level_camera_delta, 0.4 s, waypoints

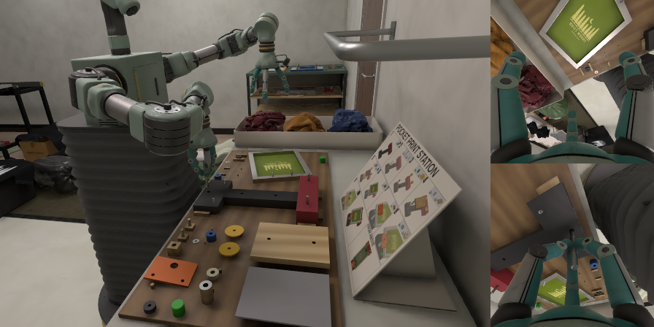R -150 404 908, 0 100 -1, -40 1 92, 4, tips 0 -9 146, 9 6 146, -9 5 146. L 78 221 1239, 0 100 0, -20 0 -98, 142, tips 0 82 147, 71 -41 147, -71 -41 147. Base. Camera 521, -2 39 92, 100 6 0

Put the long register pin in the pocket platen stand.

R501501506501499500496t500512493i484490490m517492489 L500500500500500500500 B500500500
